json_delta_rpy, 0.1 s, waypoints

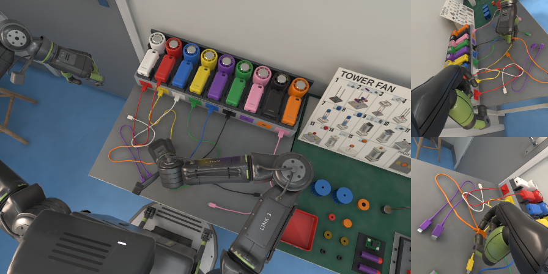R 320 74 71, 4 -3 -100, 62 79 0, 2, tips 17 35 106, 18 59 108, 7 45 63, -10 43 56, -22 42 51. L 431 338 222, 0 0 -100, -27 96 0, 25, tips 16 -19 107, 16 -75 108, 7 -44 74, -10 -40 66, -21 -39 59. Base. Camera 167 -133 951, 30 10 -95, 35 -94 1

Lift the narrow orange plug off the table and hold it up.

{"right": {"position": {"x": -1.3, "y": 4.6, "z": 10.0}, "rotation": {"roll": 0.4, "pitch": 0.2, "yaw": 14.5}, "grip": 0.01, "thumb": {"thumb_x": 1.2, "thumb_y": 12.0, "thumb_z": -6.2}, "index": {"index_x": 2.0, "index_y": -11.1, "index_z": -6.1}, "middle": {"middle_x": 0.0, "middle_y": -0.7, "middle_z": 0.1}, "ring": {"ring_x": -0.1, "ring_y": 0.3, "ring_z": -0.2}, "little": {"little_x": 0.7, "little_y": -0.9, "little_z": 0.7}}, "left": {"position": {"x": -0.2, "y": 0.3, "z": -0.1}, "rotation": {"roll": 0.3, "pitch": -0.5, "yaw": 0.0}, "grip": 0.27, "thumb": {"thumb_x": 0.0, "thumb_y": -0.5, "thumb_z": 0.0}, "index": {"index_x": -0.2, "index_y": 0.8, "index_z": -0.1}, "middle": {"middle_x": 0.0, "middle_y": 0.0, "middle_z": 0.1}, "ring": {"ring_x": -0.1, "ring_y": 0.8, "ring_z": -1.5}, "little": {"little_x": 0.3, "little_y": 0.0, "little_z": 0.0}}, "base": {"forward": -0.4, "left": 0.0, "turn_left": 0.0}}
